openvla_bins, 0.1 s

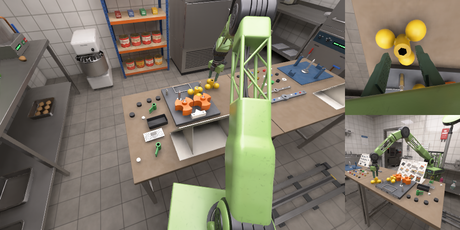R 323 -289 1143, 0 64 77, 62 60 -50, 50. Base. Camera 772, 0 -64 -77

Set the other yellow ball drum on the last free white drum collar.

128 132 132 128 128 128 122 128 128 128
